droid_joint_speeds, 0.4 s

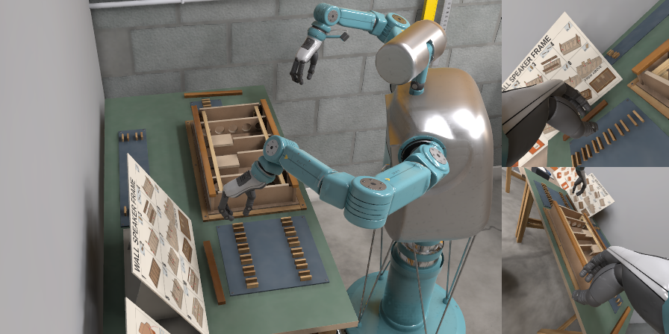R joints 130 89 -96 119 113 -73 -17, 420 -333 172, 1 0 -100, 64 77 1, 29, tips 15 25 125, 21 69 125, 4 69 125. L joints 134 59 -118 113 68 -72 77, 558 315 123, 1 0 -100, -94 -33 -1, 25, tips 15 -27 125, 21 -66 125, 4 -67 126. Torso joints 216. Base. Camera 385 1507 1197, 9 -79 -61, -99 -12 1

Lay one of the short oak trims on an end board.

[0.00, 0.00, 0.00, 0.00, 0.00, 0.00, 0.00, 0.70, 0.000, 0.000, 0.000, 0.000, 0.000, 0.000, 0.000, 0.000, 0.000, -0.23, 0.17, 0.00, -0.61, 0.04, 0.39, -0.64, 0.74, 0.000, 0.000, 0.000, 0.000, 0.000, 0.000, 0.000, 0.000, 0.000, 0.001, 0.000, 0.000, 0.000]
